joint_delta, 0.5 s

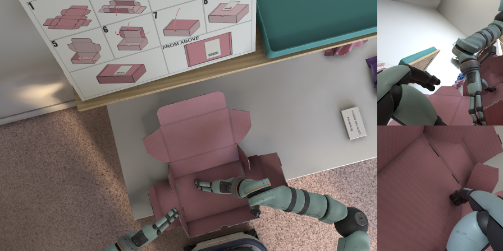R joints 65 39 -48 100 83 -72 1, 552 -25 -3, 19 -3 -98, 22 98 1, 81, tips 13 -31 89, 18 110 90, 4 110 91. L joints 28 45 3 119 117 -65 -21, 495 159 129, 26 -61 -75, -30 68 -66, 81, tips 13 11 103, 18 -89 104, 4 -90 105. Torso joints 130. Base. Camera 647 51 1184, 9 -2 -100, -25 -97 0

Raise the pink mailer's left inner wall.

R499497496495497498502500t503501502i501499501m501495503 L725517286506350455748500t501495501i500500500m500500500 T499 B500500500
